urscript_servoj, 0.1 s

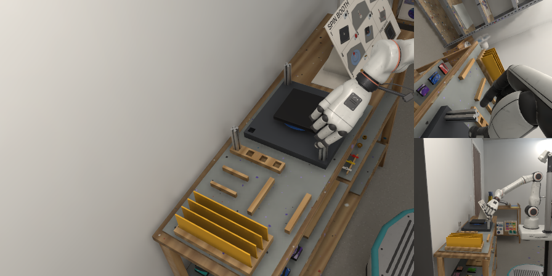R joints -9 -13 132 46 48 -141, 496 198 141, 48 4 -88, 1 100 5, 27, tips 21 33 177, 21 100 178, 9 62 105, -14 57 93, -30 56 85. Torso joints 455. Base. Camera 158 1031 1159, 47 -48 -74, -81 -57 -15
servoj([-0.1624, -0.2320, 2.3094, 0.7954, 0.8389, -2.4594])
rq_move(205)
set_thumb([0.021, 0.033, 0.177])
set_index([0.021, 0.100, 0.178])
set_middle([0.009, 0.062, 0.105])
set_ring([-0.014, 0.057, 0.093])
set_little([-0.030, 0.056, 0.085])
set_torso([0.455])
set_base([0.000, 0.000, 0.0000])

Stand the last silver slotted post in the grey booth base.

servoj([-0.1804, -0.1760, 2.2091, 0.7457, 0.8482, -2.3932])
set_index([0.022, 0.099, 0.178])
set_ring([-0.014, 0.057, 0.094])
